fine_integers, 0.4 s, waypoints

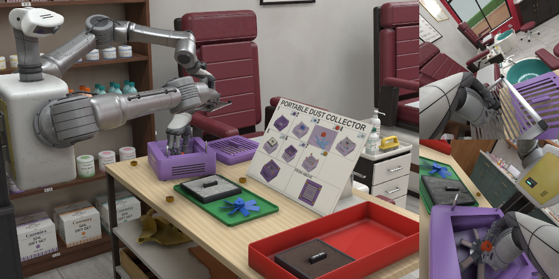R 573 78 62, 0 1 -100, -90 -44 -1, 20, tips 16 33 133, 25 70 135, 6 68 134, -11 44 66. L 780 220 203, 0 0 -100, -94 -34 0, 7, tips 16 -37 134, 25 -60 135, 7 -60 134, -11 -47 60. Base. Camera -276 -1427 669, 52 80 -31, 84 -55 -1
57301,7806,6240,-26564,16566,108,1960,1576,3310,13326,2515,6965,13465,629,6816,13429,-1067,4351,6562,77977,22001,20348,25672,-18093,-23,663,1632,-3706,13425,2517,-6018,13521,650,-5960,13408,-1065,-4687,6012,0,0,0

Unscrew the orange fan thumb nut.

57270,7793,6352,-31219,3169,-55,496,1576,4407,13030,2440,6289,13276,627,6392,13259,-1071,4534,6063,77961,21968,20416,25678,-18098,-19,0,1432,-5806,12625,2280,-5041,13143,596,-4988,12858,-1063,-4626,6023,-7,10,1
